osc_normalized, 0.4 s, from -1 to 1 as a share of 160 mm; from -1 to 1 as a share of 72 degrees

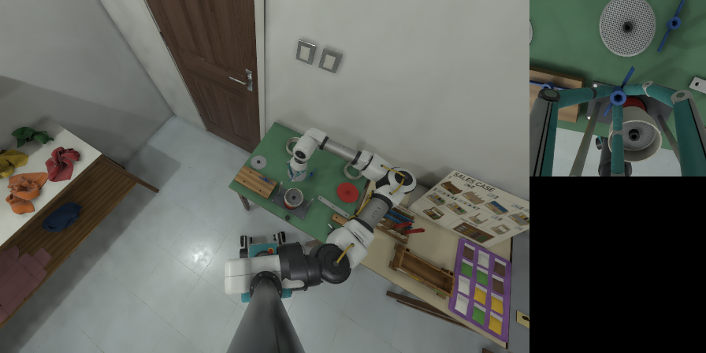R 472 -211 158, 1 0 -100, -79 -61 -1, 17, tips 0 -14 199, 13 8 199, -14 8 199. Base. Camera 89 -14 1079, 39 -3 -92, -9 -100 0

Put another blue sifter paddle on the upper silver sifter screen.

[-0.436, 0.047, 0.194, -0.002, 0.000, 0.448, 0.97, 0.000, 0.000, 0.000, 0.000, 0.000, 0.000, 0.000, 0.000, 0.000, 0.000, 0.000, 0.000]
